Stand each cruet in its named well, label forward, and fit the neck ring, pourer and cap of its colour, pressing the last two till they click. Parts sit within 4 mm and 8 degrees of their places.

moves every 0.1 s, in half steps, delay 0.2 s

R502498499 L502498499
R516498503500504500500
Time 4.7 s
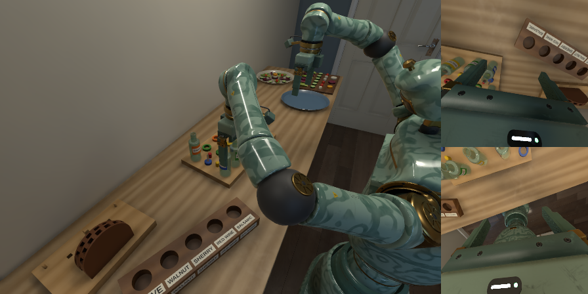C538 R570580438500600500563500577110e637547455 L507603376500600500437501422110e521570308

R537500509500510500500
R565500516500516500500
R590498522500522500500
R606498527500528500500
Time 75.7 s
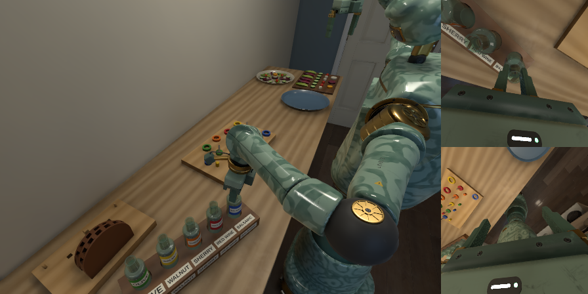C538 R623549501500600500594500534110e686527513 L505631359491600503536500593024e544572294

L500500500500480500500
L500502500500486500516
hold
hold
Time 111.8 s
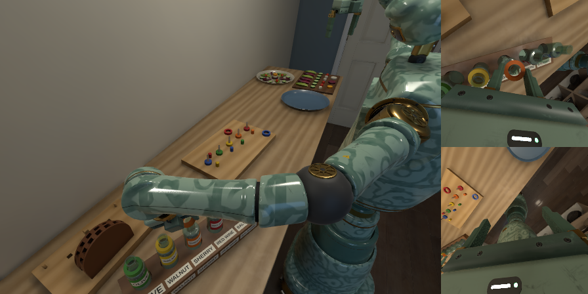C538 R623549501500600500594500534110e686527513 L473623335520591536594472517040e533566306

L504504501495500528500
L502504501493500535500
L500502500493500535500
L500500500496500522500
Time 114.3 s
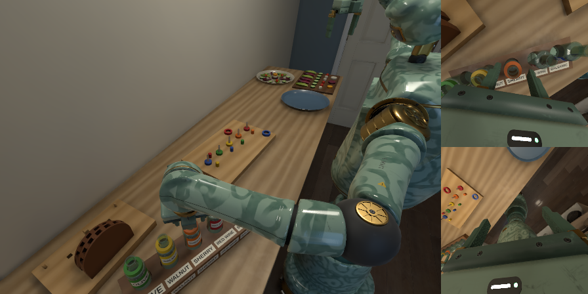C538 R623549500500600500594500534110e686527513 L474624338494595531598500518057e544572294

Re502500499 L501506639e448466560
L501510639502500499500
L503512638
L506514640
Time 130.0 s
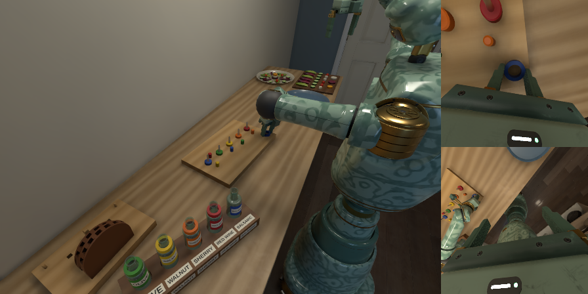C538 R623549501500600500594500534110e687527513 L554655476490598517586500551040e535576403

L477456448497488503500
L467456418495484504500
L461460403495484504500
L458462400495482505500
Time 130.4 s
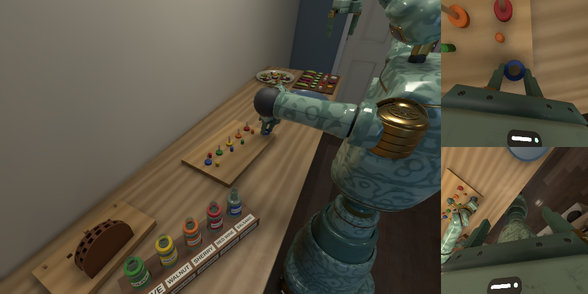C538 R623549501500600500594500534110e687527513 L551649471488598516584502554040e531571399

L458464400493482506500
L459466399493482504500e477454423
L457466398493482504500e478460415
L457466398493482504500e485464415
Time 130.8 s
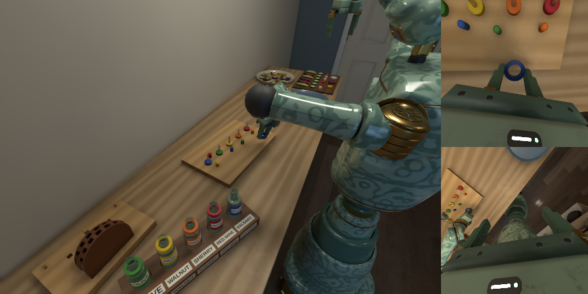C538 R623549501500600500594500534110e687527513 L542641450482598512576506564040e522563382

L458468395493482504500e489472408
L459468397493482504500e494474404
L457470398493482504500e500478402
L457468398493484504500e509478404
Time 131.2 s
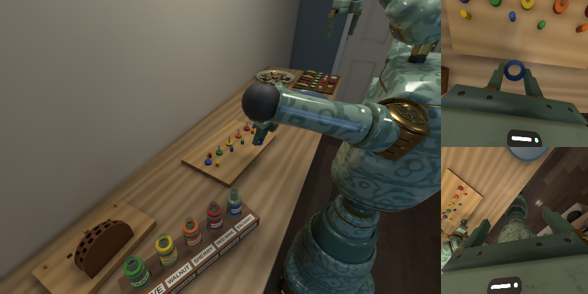C538 R623549501500600500594500534110e687527513 L533634429478597506567511573040e519555363

L456466396493482504500e516478400
L458468395493482504500
L458468395491482505500
L456468396491482505500
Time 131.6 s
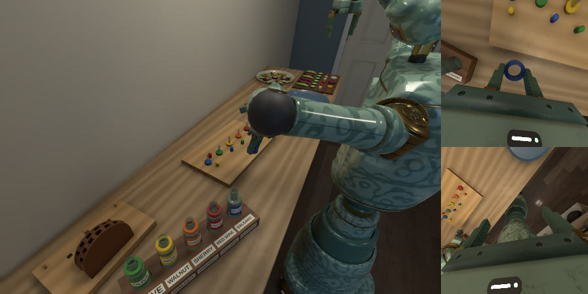C538 R623549501500600500594500534110e687527513 L523626405475597498556516582040e522550336

L456470396492482502500e535522403
L456472394490482503500e537540402
L458476395491482505500e540544414
L459480399491480505500e541544424
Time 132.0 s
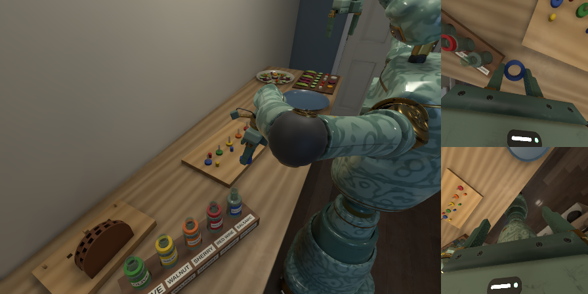C538 R623549501500600500594500534110e687527513 L515620385473596491546521586040e527552319

L468488414492484502500e536542442
L475498432494490502500
L485510461
L494516485496498501500
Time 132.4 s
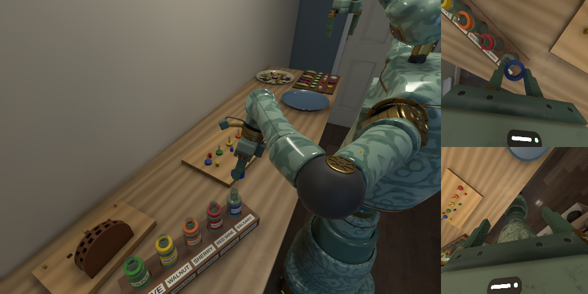C538 R623549501500600500594500534110e687527513 L507616365473595484534525590040e536562303

L497518497
L500516500
hold
L502504499
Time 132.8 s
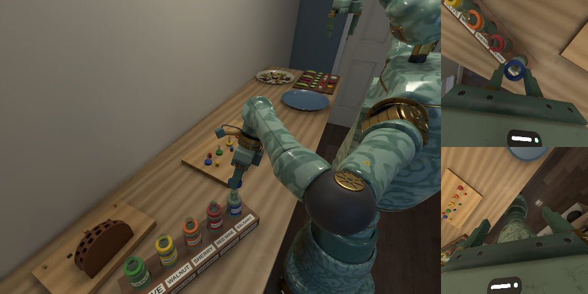C538 R623549501500600500594500534110e687527513 L505619360473594481532528590040e537565301

hold
L500500500
hold
hold
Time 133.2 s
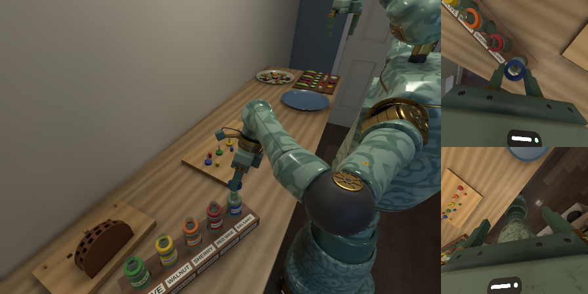C538 R623549501500600500594500534110e687527513 L505621360473594481532528591040e537565301

hold
L501506498
L501514496501500502500
L499514498
L499508498
L499504496
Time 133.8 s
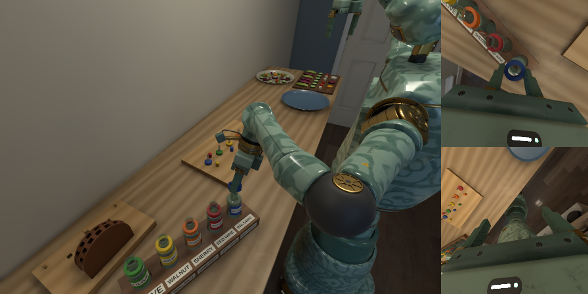C538 R623549501500600500594500534110e687527513 L505623360472594481532528591040e538566300

L498502492504500499500
L498502492515500496500
L498504494528500490500
L501506498534500488500
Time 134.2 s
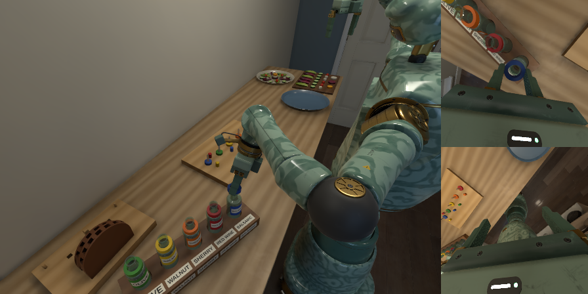C538 R623549501500600500594500534110e687527513 L505624359473595483532525591040e539567299

L500504500532500489500
L500502500521500494500
L500500500
hold
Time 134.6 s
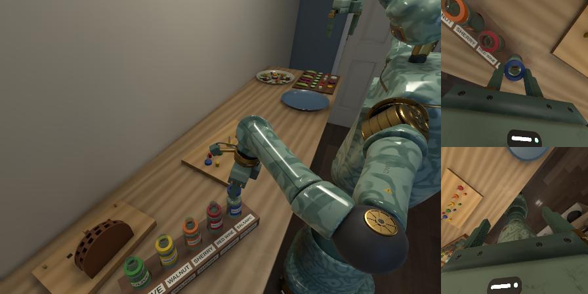C538 R623549500500600500594500534110e687527513 L505625359481598505533501594040e547574292

hold
L502510499
L502520499
L502524499
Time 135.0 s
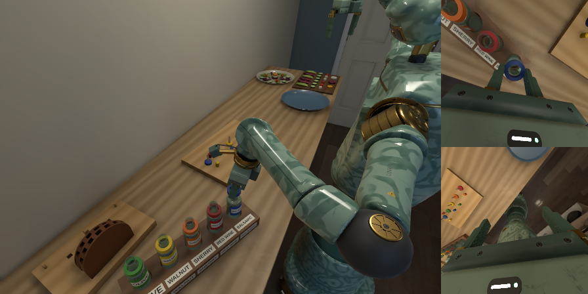C538 R623549501500600500594500534110e687527513 L505625359481598507533500594040e548576290

L500524500
L500522500
L500518500
L502510499
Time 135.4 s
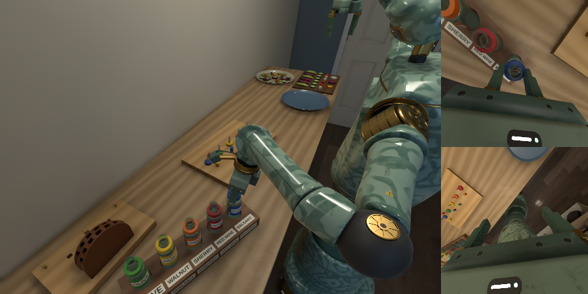C538 R623549501500600500594500534110e687527513 L505630359481598507533500594040e549576290

L500504500500500500516
hold
L500500500
hold
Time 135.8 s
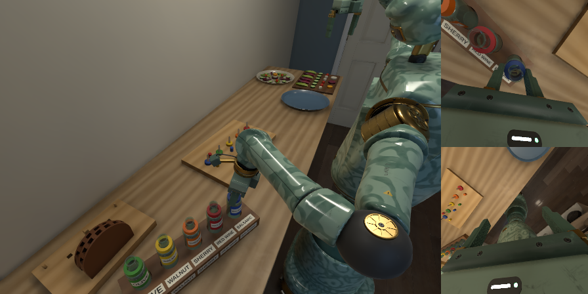C538 R623549501500600500594500534110e687527513 L505632359481598507533500594055e549576291

L502496499
L502478499
L501456504500500500480
L497436519501500502500
L495430541501500504500
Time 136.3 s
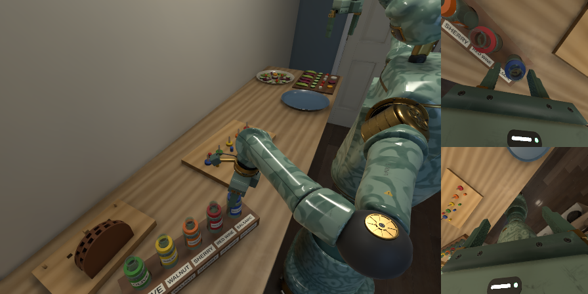C538 R623549501500600500594500534110e687527513 L505631359481598507533500594056e549576290

L489452572502500506500
L486482597502500508500
L487506610504500507500
L487516610504500507500
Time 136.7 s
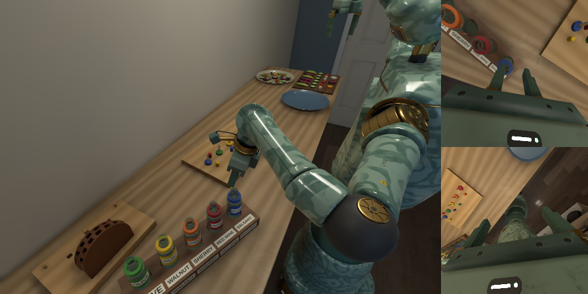C538 R623549500500600500594500534110e687527513 L504618367478597508533500594036e542569296

L486522608504500507500
L486526608504500507500
L486528608504500507500
L487528603504502507500
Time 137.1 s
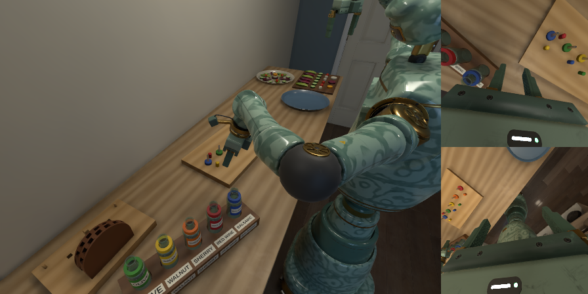C538 R623549501500600501594500534110e687527513 L500622393472596509533501594036e525559320

L488530605504502507500
L486532606504500507500
L485534604504500507500
L486536599502500508500
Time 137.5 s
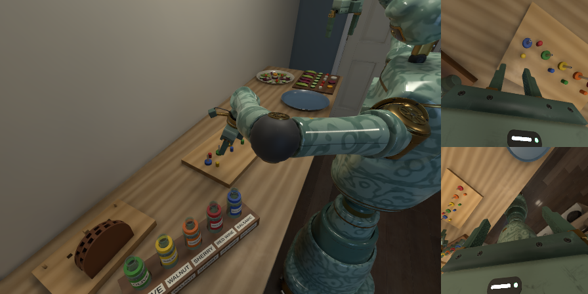C538 R623549501500600500594500534110e687527513 L498627413468594511534501594036e519559336

L487536589502500508500
L489534574504500507500
L493530548
L496522524
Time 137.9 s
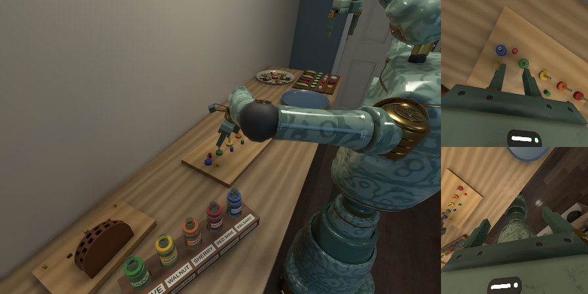C538 R623549501500600500594500534110e687527513 L494635436463592512533501594036e517564362

L498512509
L499506502
hold
hold
